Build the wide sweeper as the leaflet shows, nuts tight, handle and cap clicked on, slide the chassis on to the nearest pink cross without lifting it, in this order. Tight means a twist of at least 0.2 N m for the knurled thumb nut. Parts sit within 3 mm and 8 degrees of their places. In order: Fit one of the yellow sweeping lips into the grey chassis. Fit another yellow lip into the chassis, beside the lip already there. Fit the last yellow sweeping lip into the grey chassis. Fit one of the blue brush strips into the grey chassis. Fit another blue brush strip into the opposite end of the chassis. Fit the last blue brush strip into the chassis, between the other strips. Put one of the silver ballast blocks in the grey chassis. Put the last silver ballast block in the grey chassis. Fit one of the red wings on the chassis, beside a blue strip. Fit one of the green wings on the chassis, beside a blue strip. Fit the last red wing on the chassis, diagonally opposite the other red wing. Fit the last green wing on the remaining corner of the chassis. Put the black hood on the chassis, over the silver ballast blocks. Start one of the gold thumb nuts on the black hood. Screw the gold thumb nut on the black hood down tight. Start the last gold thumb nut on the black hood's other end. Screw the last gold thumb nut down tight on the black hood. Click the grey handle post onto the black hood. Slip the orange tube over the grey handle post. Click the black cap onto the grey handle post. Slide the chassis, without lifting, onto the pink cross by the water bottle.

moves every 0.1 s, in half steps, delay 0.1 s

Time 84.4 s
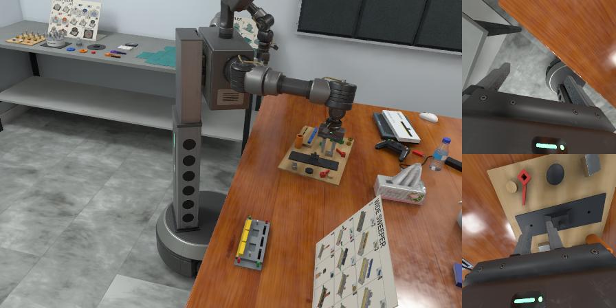C532 R623726629500600500407500537030e609633579 L557701810500600500523500403110e510592819

R483506608500502500500e530488602
R483506605500504500500
R483506605
R482508604
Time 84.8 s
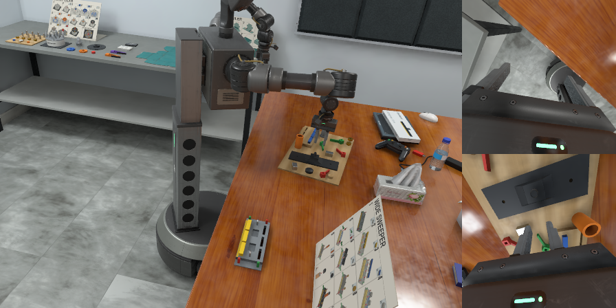C532 R619727653500600499408500539030e614633601 L557701810500600500523500403110e510592819

R484506595501502499500
R485508582
R490514557501502501500
R494518530
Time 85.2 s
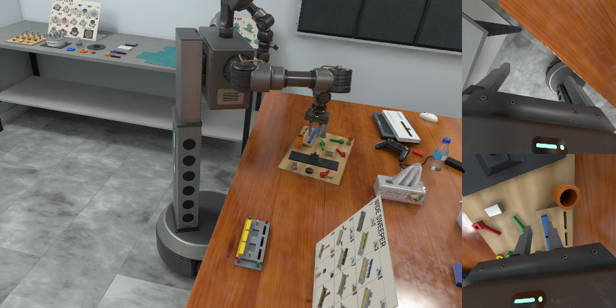C532 R616729670500600499408501540030e614635615 L557701810500600500523500403110e510592819

R499514510
R500506500
hold
hold
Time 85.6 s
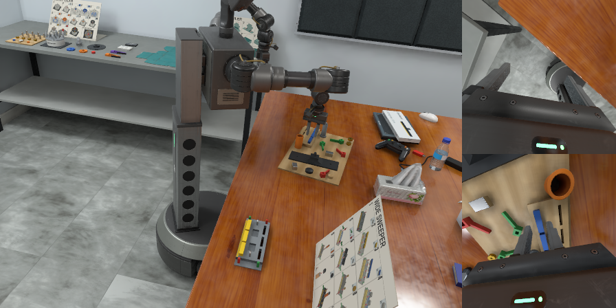C532 R616732674499600500409500541030e614638619 L557701810500600500523500403110e510592819

R500508500
R500516500e502504507
R500526500500502500500
R500528500
